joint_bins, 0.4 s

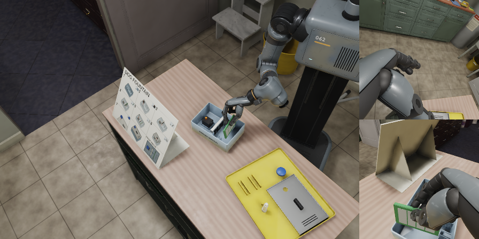R joints -8 11 -25 129 -41 -103 113, 456 -274 157, 56 0 -83, -3 -100 -2, 1, tips 17 38 123, 24 56 124, 6 55 125, -13 42 57. L joints -24 71 59 142 -109 88 -56, 414 309 397, 69 -45 -57, -32 -89 32, 96, tips 17 13 122, 29 -106 123, 6 -107 125, -18 -107 121. Torso joints 701. Camera 1154 7 1285, -45 -35 -82, -51 86 -9

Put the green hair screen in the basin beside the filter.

120 125 129 126 115 123 143 0 128 128 128 128 128 128 128 128 128 128 128 128 128 128 128 128 128 128 128 255 128 128 128 128 128 128 128 128 128 128 128 128 128
